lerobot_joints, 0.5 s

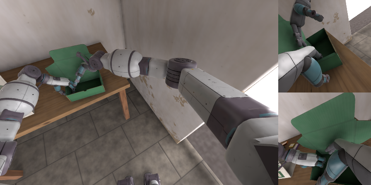R joints 74 7 -85 70 70 -37 75, 704 331 150, -35 71 -60, 92 17 -34, 119, tips 21 -14 152, 30 130 153, 5 130 154. L joints 40 38 -17 65 74 -80 -74, 694 442 24, -2 4 -100, -37 93 5, 31, tips 22 -33 152, 30 -82 154, 6 -87 154. Torso joints 555. Base. Camera 118 -10 744, 57 -8 -82, -14 -99 0
{"right_j1.pos": 73.9, "right_j2.pos": 7.2, "right_j3.pos": -84.8, "right_j4.pos": 70.1, "right_j5.pos": 70.4, "right_j6.pos": -36.6, "right_j7.pos": 75.4, "right_grip.pos": 100, "right_thumb_x.pos": 21.2, "right_thumb_y.pos": -13.7, "right_thumb_z.pos": 151.8, "right_index_x.pos": 29.9, "right_index_y.pos": 129.8, "right_index_z.pos": 153.5, "right_middle_x.pos": 5.5, "right_middle_y.pos": 130.4, "right_middle_z.pos": 154.1, "left_j1.pos": 40.1, "left_j2.pos": 38.5, "left_j3.pos": -17.0, "left_j4.pos": 65.4, "left_j5.pos": 74.2, "left_j6.pos": -80.2, "left_j7.pos": -74.0, "left_grip.pos": 26, "left_thumb_x.pos": 21.6, "left_thumb_y.pos": -33.0, "left_thumb_z.pos": 152.3, "left_index_x.pos": 29.5, "left_index_y.pos": -82.0, "left_index_z.pos": 154.2, "left_middle_x.pos": 5.9, "left_middle_y.pos": -86.6, "left_middle_z.pos": 153.9, "t1.pos": 554.6, "forward.pos": 0.0, "left.pos": 0.0, "turn_left.pos": 0.0}

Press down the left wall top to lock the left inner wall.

{"right_j1.pos": 73.9, "right_j2.pos": 7.2, "right_j3.pos": -84.8, "right_j4.pos": 70.2, "right_j5.pos": 70.4, "right_j6.pos": -36.5, "right_j7.pos": 75.4, "right_grip.pos": 100, "right_thumb_x.pos": 21.1, "right_thumb_y.pos": -14.0, "right_thumb_z.pos": 152.2, "right_index_x.pos": 29.8, "right_index_y.pos": 129.4, "right_index_z.pos": 154.0, "right_middle_x.pos": 6.0, "right_middle_y.pos": 131.0, "right_middle_z.pos": 154.3, "left_j1.pos": 42.4, "left_j2.pos": 39.2, "left_j3.pos": -16.9, "left_j4.pos": 64.8, "left_j5.pos": 77.9, "left_j6.pos": -85.7, "left_j7.pos": -79.4, "left_grip.pos": 27, "left_thumb_x.pos": 21.7, "left_thumb_y.pos": -32.6, "left_thumb_z.pos": 153.0, "left_index_x.pos": 30.4, "left_index_y.pos": -86.3, "left_index_z.pos": 155.2, "left_middle_x.pos": 5.9, "left_middle_y.pos": -83.5, "left_middle_z.pos": 154.9, "t1.pos": 554.5, "forward.pos": 0.0, "left.pos": 0.0, "turn_left.pos": 0.0}
